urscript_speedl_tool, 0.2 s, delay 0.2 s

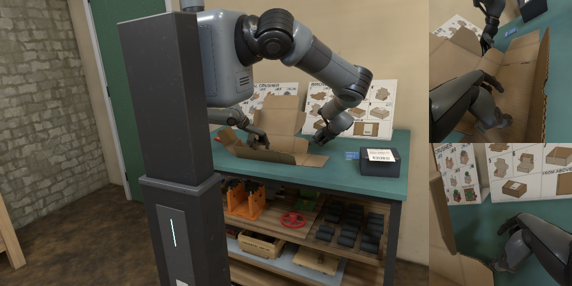R 407 459 1285, -69 67 29, 54 20 82, 36, tips 17 10 124, 27 82 125, 6 44 75, -13 40 67. L 157 456 1253, -1 100 0, -98 -1 -21, 34, tips 17 -12 123, 27 -81 125, 6 -44 75, -13 -40 67. Base. Camera 482, -3 30 95, 99 10 0

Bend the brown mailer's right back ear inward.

speedl(in_tool([0.000, 0.000, 0.000, 0.00, 0.00, 0.00]), a=5) # right
rq_move(158) # right
set_thumb([0.000, 0.000, 0.000]) # right
set_index([0.000, 0.000, 0.000]) # right
set_middle([0.000, 0.000, 0.000]) # right
set_ring([0.000, 0.000, 0.000]) # right
speedl(in_tool([-0.001, 0.000, 0.015, 0.00, 0.00, 0.00]), a=5) # left
rq_move(163) # left
set_thumb([0.000, 0.000, 0.000]) # left
set_index([0.000, 0.000, 0.000]) # left
set_middle([0.000, 0.000, 0.000]) # left
set_ring([0.000, 0.000, 0.000]) # left
set_base([0.000, 0.000, 0.00])
